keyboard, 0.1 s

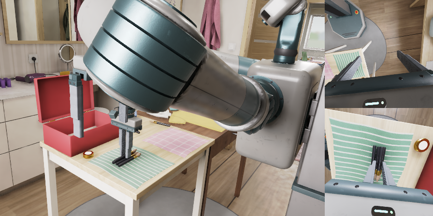R -120 505 952, 0 100 -1, -81 0 59, 22. L -130 231 581, -1 100 0, -60 0 -80, 128. Base. Camera 534, 2 30 95, 100 -7 0

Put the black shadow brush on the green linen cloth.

R> z5
